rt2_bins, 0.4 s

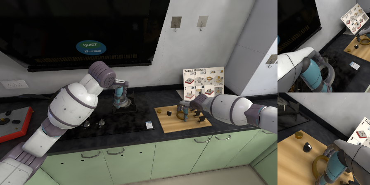R 850 -296 828, 0 0 -100, 98 21 0, 89, tips 21 -1 154, 30 108 155, 6 109 154. L 677 149 1098, 1 -1 -100, -100 10 -1, 82, tips 21 -5 153, 30 -107 155, 6 -108 155. Base. Head 4 36. Camera 141 6 1545, 81 6 -59, 7 -100 0

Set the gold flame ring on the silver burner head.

0 128 128 135 128 128 128 99 128 131 128 128 125 128 128 126 128 128 128 128 128 128 128 111 128 128 128 128 128 128 128 128 128 128 128 128 128 128
